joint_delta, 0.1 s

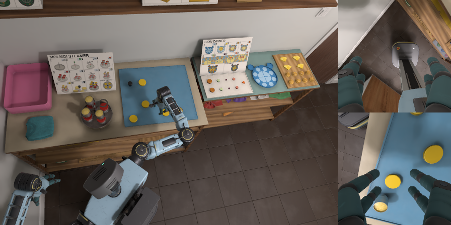R joints 95 130 -91 104 88 -94 -1, 183 -619 131, 1 1 -100, 91 -41 0, 53, tips 19 -34 131, 19 35 131, -19 34 132, -19 -34 132. L joints 144 53 -105 119 -48 101 -25, 328 178 348, 0 0 -100, 0 -100 0, 112, tips 19 66 131, 19 -66 131, -19 -66 131, -19 66 131. Torso joints 659. Base. Camera -115 73 1607, 14 -43 -89, -82 -55 14

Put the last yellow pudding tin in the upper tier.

R497524476377485530469500i500500500m500500500r500500500 L500500500501500499500500 B500500500
